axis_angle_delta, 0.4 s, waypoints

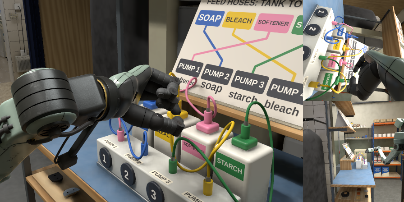R 780 75 229, 80 43 -41, -36 90 25, 7, tips 22 37 128, 24 74 130, 8 53 89, -13 49 79. Base. Camera 904 -453 443, -31 89 -32, 94 33 0

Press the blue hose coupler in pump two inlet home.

position: -8.1 2.1 -5.0; rotation: -0.71 0.20 0.67 6.4; gripper: 0.9; thumb: 0.0 -0.2 0.1; index: 0.0 0.3 0.1; middle: 0.0 0.0 0.0; ring: 0.0 0.0 0.1
